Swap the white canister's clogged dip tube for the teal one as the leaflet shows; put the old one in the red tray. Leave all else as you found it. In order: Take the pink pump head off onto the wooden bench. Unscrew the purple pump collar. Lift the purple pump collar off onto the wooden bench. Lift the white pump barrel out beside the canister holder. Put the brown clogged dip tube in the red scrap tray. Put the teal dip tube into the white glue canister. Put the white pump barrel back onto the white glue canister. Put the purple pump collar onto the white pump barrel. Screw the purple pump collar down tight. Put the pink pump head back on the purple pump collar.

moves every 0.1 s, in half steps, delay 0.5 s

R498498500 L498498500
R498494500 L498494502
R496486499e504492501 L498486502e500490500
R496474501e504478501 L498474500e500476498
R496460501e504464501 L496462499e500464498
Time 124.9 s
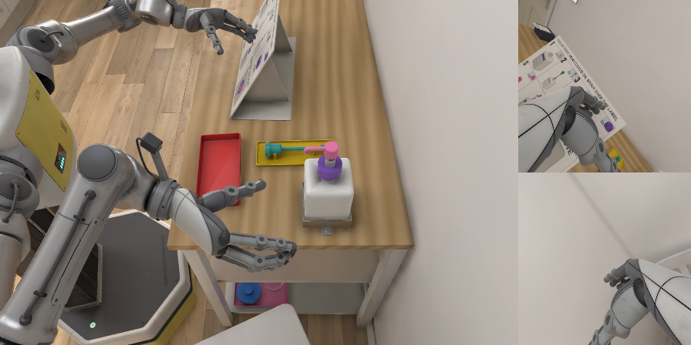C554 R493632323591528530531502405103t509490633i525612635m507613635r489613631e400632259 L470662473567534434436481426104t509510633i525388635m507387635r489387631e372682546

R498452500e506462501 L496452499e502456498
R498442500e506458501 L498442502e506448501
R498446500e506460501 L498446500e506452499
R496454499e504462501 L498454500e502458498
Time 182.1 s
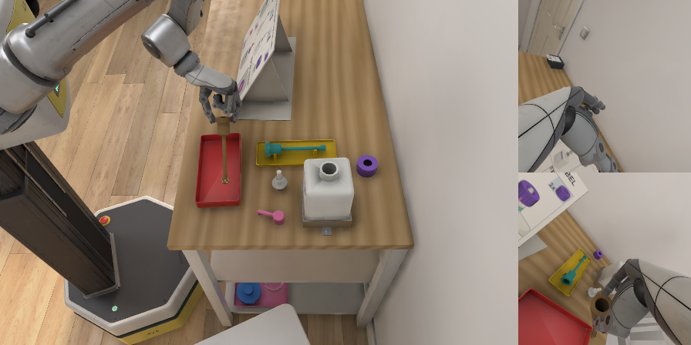C554 R460683424500595467600498494022t514523634i517574635m507549568r488547560e464568399 L472620504574534442445481419104t509510633i525388635m507387635r489387631e367640565

Rt500522494
R498500498t500522494
R498506498t500522494
R498516498t500522494
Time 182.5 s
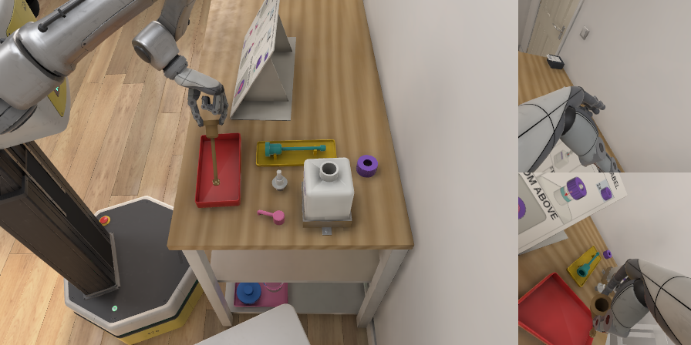C554 R452690428501591458600500502022t514523634i518574636m507549568r488547560e461576412 L472620504574534441445481419104t509510633i525388635m507387635r489387631e367640565

R498530498t500522495
R498544498t500522495
R498554504t500522495
R500556512t500522495e508562514
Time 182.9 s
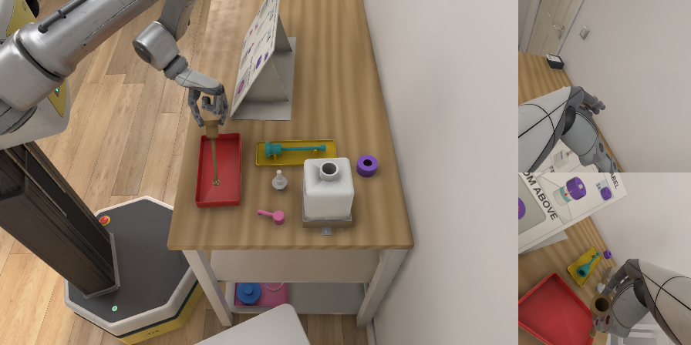C554 R452690428501591458600500502022t514523634i518574636m507549568r488547560e461576411 L472620504574534441445481419104t509510633i525388635m507387635r489387631e367640565

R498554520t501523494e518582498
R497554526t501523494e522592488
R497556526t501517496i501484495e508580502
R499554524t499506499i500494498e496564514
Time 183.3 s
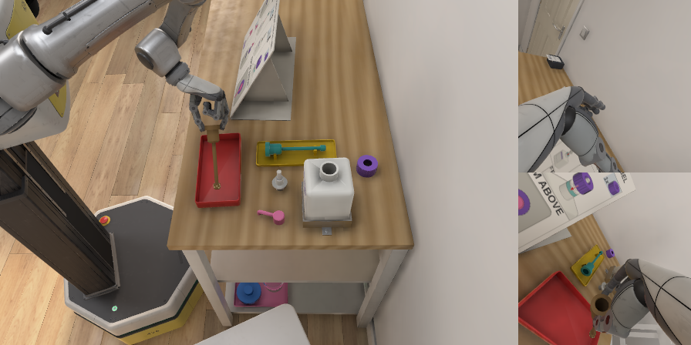C554 R452696428501591458600500502022t514523634i518574636m507549568r488547560e462581414 L472620504574534442445481419104t509510633i525388635m507387635r489387631e367640565

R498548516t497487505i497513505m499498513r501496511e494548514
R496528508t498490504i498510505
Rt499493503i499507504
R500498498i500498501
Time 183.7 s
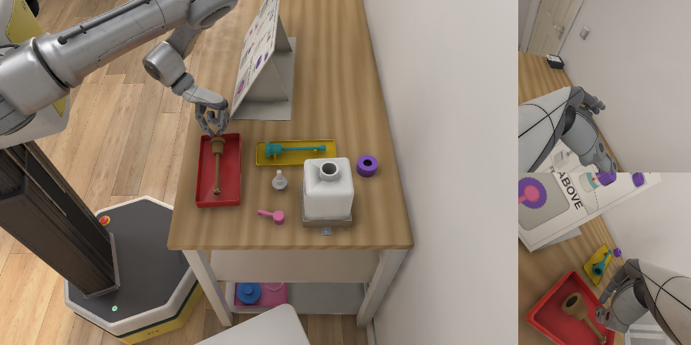C554 R452708433501591458600500502000t517541630i519555630m507549568r488547560e465597414 L472620504574534441445481419104t509510633i525388635m507387635r489387631e367640565

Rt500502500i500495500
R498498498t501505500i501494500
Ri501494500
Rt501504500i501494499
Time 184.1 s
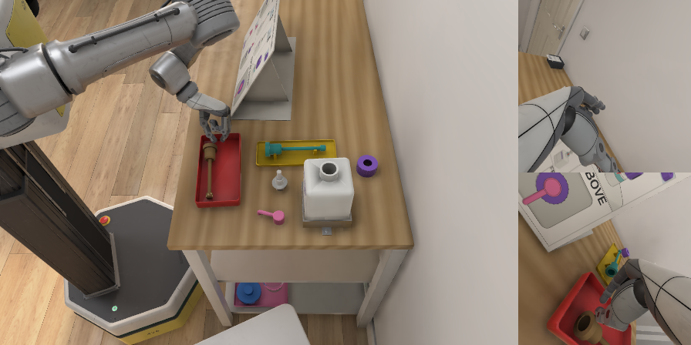C554 R452718437501591458600500502004t516534634i517564635m507546578r489543569e464607417 L472620504574534441445481419104t509510633i525388635m507387635r489387631e367640565

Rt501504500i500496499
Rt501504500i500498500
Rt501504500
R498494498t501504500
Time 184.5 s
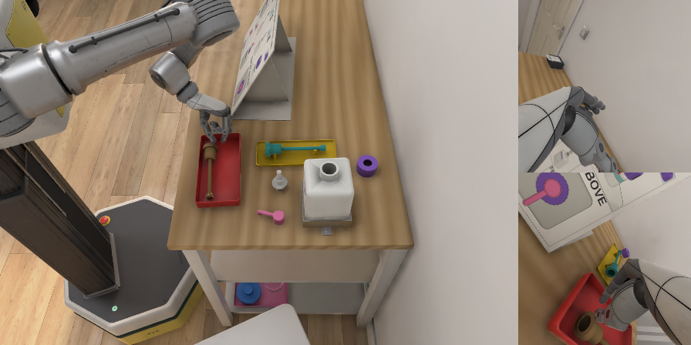C554 R452718437501591458600500502002t516535634i517560636m506547580r489543571e464607417 L472620504574534441445481419104t509510633i525388635m507387635r489387631e367640565

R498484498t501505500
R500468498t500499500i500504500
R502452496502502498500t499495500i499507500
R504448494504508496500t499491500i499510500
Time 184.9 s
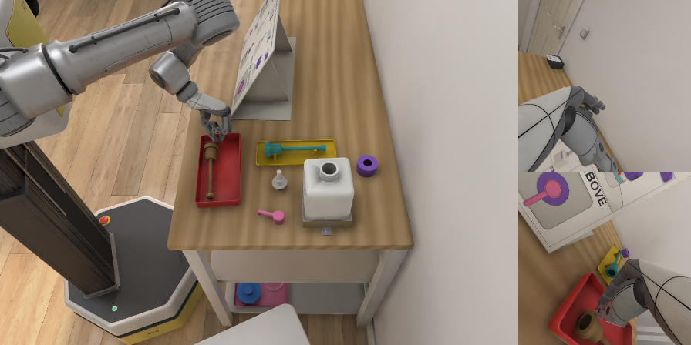C554 R452718437501591458600500502000t517540634i518555635m506547580r489543571e464607417 L472620504574534441445481419104t509510633i525388635m507387635r489387631e367640565

R508462492510516494500t498490500i498512500
R510482492516522492500t498489500i499512500
R514496490518528488500t498489500i499512500
R516500488520530486500t498489500i500511500
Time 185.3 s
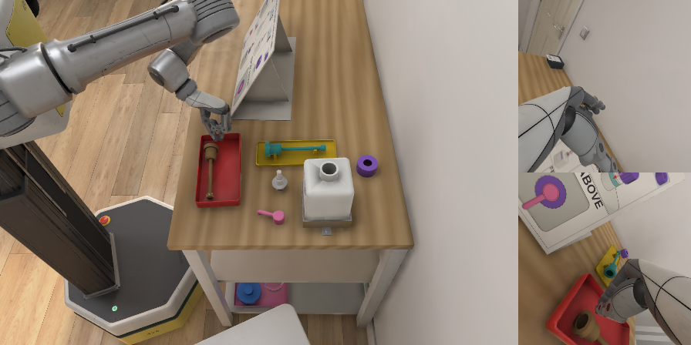C554 R452715437501591458600500502000t517543635i518557636m506547580r489543571e464604416 L472620504574534441445481419104t509510633i525388635m507387635r489387631e367640565

R516502488520530486500t498489499i500511500
R514502488520530488500t499490499i500510500
R514502490520530488500
R514502490520530486500
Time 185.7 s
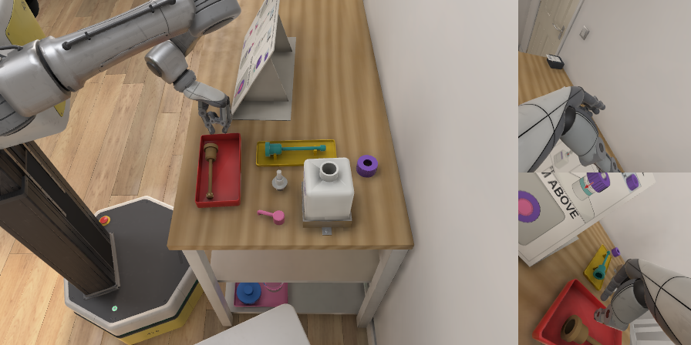C554 R454707436501594465600496492010t515532635i516570636m506547581r489543571e466598413 L472620504574534441445481419104t509510633i525388635m507387635r489387631e367640565

R514504488520530486500
R514504488520530486500
R514504490520530486500
R514504490520530486500
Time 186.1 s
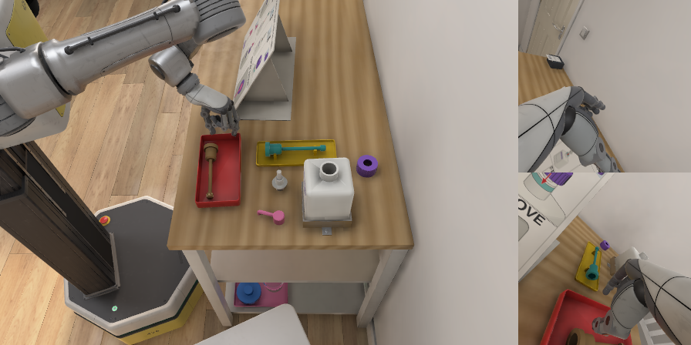C554 R457708435504597478595489469031t513518634i516584636m506547581r489543571e468600409 L472620504574534441445481419104t509510633i525388635m507387635r489387631e367640565

R514502490520530488500
R514502488522530488500
R512504488522530486500
R512504490520530486500
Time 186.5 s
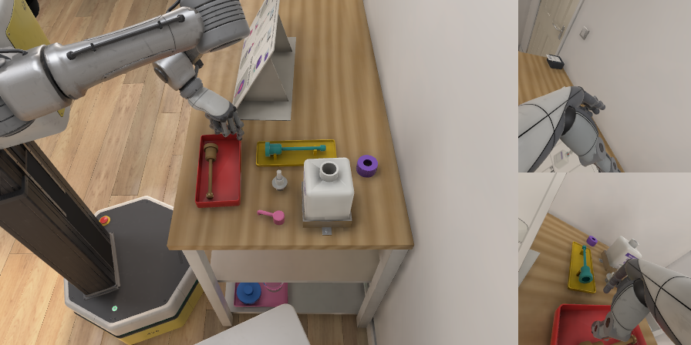C554 R461709434510599490584486448035t513515634i516587636m506547581r489543571e470603405 L472620504574534441445481419104t509510633i525388635m507387635r489387631e367640565

R512504490520530486500
R514504490520530488500
R514504490520530488500
R514504490520530486500
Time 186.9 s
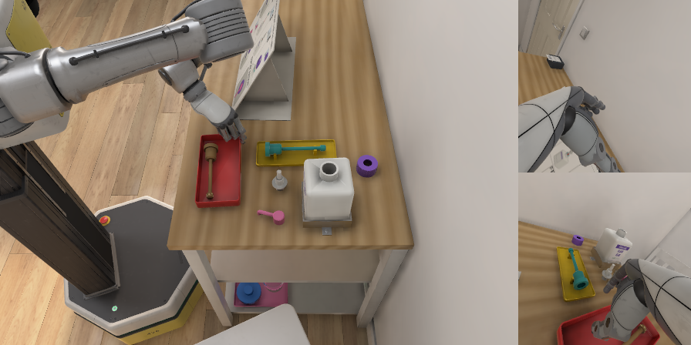C554 R464710432519598502569488429035t513515634i516587636m506547581r489543571e471606401 L472620504574534441445481419104t509510633i525388635m507387635r489387631e367640565

R512504490520528486500
R512504492520528486500
R512504492522530488500
R512504492522530488500
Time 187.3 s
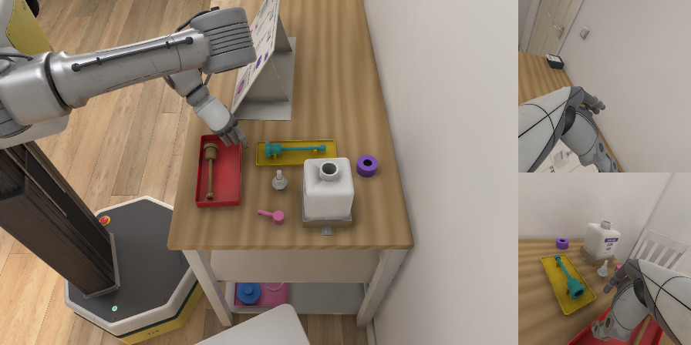C554 R467711431530595510551493414035t513515634i516587636m506547581r489543571e473609398 L472620504574534441445481419104t509510633i525388635m507387635r489387631e367640565

R514506490520530486500
R512506492520530486500
R512504492520528488500
R510504492518524490500
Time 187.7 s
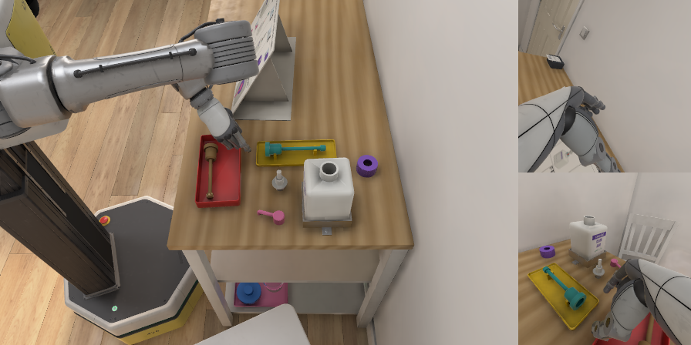C554 R471711430542589516531502405035t513515634i516587636m506547581r489543571e474613394 L472620504574534441445481419104t509510633i525388635m507387635r489387631e367640565

R508502494512518492500
R504500496508512494500
hold
hold
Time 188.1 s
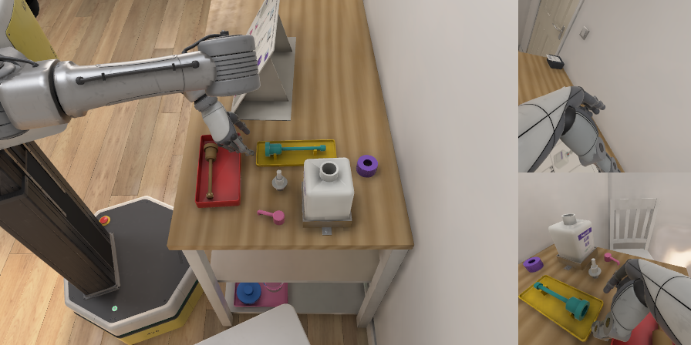C554 R474712428554582518510515402035t513515634i516587636m506547581r489543571e475617390 L472620504574534441445481419104t509510633i525388635m507387635r489387631e367640565

hold
hold
hold
R500500496
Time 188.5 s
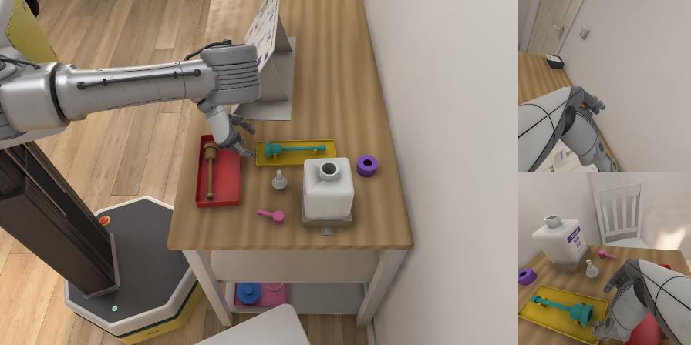C554 R477713428562577517497524403035t513515634i516587636m506547581r489543571e475619388 L472620504574534441445481419104t509510633i525388635m507387635r489387631e366640565

hold
R498498496
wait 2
R504506500
R510514502
R520526504
R528534507t500502501i500498500
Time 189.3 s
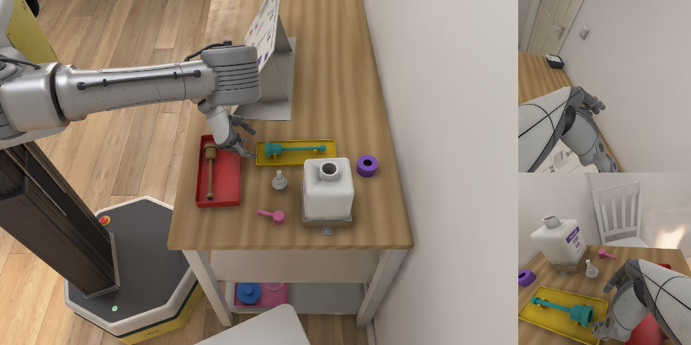C554 R477713427562576517497524403035t513515634i516587636m506547581r489543571e475619388 L472620504574534441445481419104t509510633i525388635m507387635r489387631e366640565

R530538507t501505501i500495500
R528536507t501505500i500495500
R520526504i500495500
R512512502t501503500i500494500
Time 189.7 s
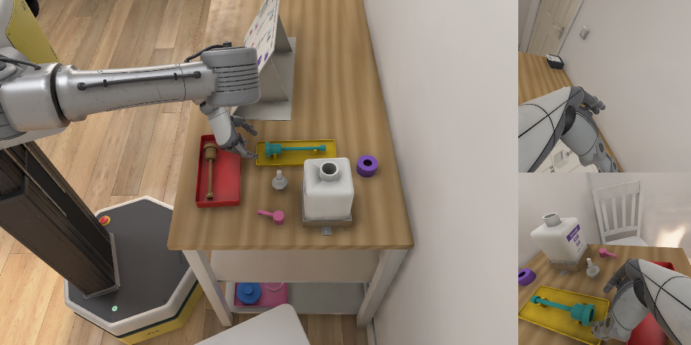C554 R478715428562576517497524403035t513515634i516587636m506547581r489543571e475620388 L472620504574534441445481419104t509510633i525388635m507387635r489387631e366640565

R504504500i500494500
Rt501503500i500494500
Rt501505500i500494500
Rt500501500i500498500
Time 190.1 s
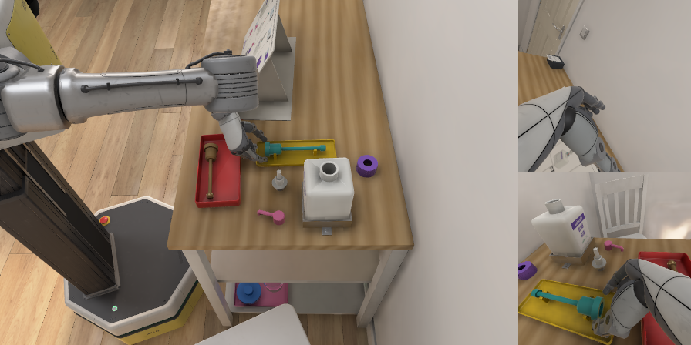C554 R485723430562577517497524403029t513519634i516582636m506547581r489543571e474625389 L472620504574534441445481419104t509510633i525388635m507387635r489387631e367640565

Rt501508499i501491498m500501499r500501499
Rt501517496i502483495m500500497r500500497
Rt502523494i503478493m500500496r500500497
Rt502522495r500500497
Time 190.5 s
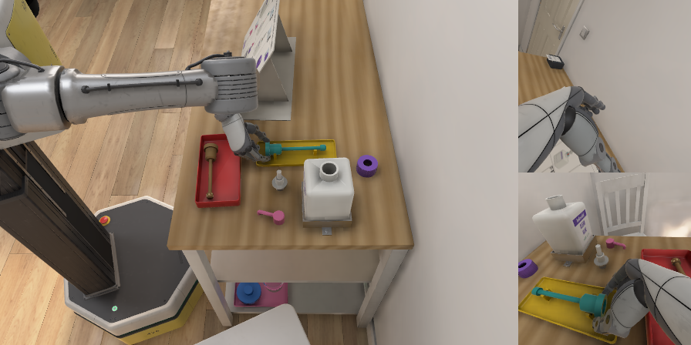C554 R486724430562576517497524403023t514522634i517576636m506546580r489543571e473626389 L472620504574534441445481419104t509510633i525388635m507387635r489387631e366640565

Rt502523494i503478493m500500497r500500497
R498490496t502523494m500500497r500500497
R498478496t502523494m500500497r500500497
R500460498t502522495m500500497r500501497
R500446500t502522495m500500497r500501497
